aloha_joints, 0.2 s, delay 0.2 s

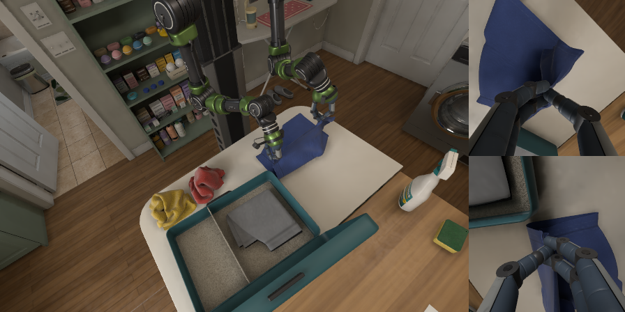R joints -14 -7 120 -17 -72 -157, 480 -156 117, 7 0 -100, -98 17 -7, 0, tips 0 1 143, 12 4 147, -12 -6 143. L joints -26 6 119 -33 -94 -137, 498 92 189, 6 0 -100, 87 49 5, 0, tips 0 4 145, 12 -5 146, -12 -3 147. Torso joints 732. Base. Camera 872 -537 895, -53 27 -81, 60 79 -13
[-0.445, 0.100, 2.077, -0.576, -1.648, -2.384, 0.00, 0.000, 0.004, 0.145, 0.012, -0.005, 0.146, -0.012, -0.003, 0.147, -0.243, -0.120, 2.091, -0.289, -1.256, -2.738, 0.00, 0.000, 0.001, 0.143, 0.012, 0.004, 0.147, -0.012, -0.006, 0.143, 0.732, 0.000, 0.000, 0.000]

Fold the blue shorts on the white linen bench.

[-0.514, -0.052, 2.146, -0.658, -1.593, -2.226, 0.00, 0.000, -0.028, 0.121, 0.012, 0.021, 0.131, -0.012, 0.024, 0.130, -0.286, -0.261, 2.136, -0.363, -1.093, -2.636, 0.00, 0.000, 0.029, 0.122, 0.012, -0.023, 0.130, -0.012, -0.023, 0.131, 0.732, 0.000, 0.000, 0.000]
